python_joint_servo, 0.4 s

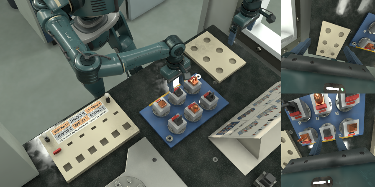R joints 88 16 -94 85 -101 83 -102, 512 -24 105, 17 -2 -99, -12 -99 0, 44. L joints 98 43 -96 71 96 -92 24, 562 302 184, 0 0 -100, -8 -100 0, 110. Torso joints 420. Base. Camera 887 -568 1085, -39 36 -85, 71 71 -2
right.servo_j([1.537, 0.271, -1.637, 1.483, -1.764, 1.453, -1.788])
right.gripper.move(0.044)
left.servo_j([1.719, 0.746, -1.671, 1.241, 1.670, -1.611, 0.414])
left.gripper.move(0.110)
torso.move(0.420)
base.move(0.000, 0.000, 0.000)

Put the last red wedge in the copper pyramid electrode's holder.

right.servo_j([1.604, 0.407, -1.597, 1.621, -1.706, 1.523, -1.792])
left.servo_j([1.719, 0.746, -1.670, 1.242, 1.670, -1.611, 0.416])
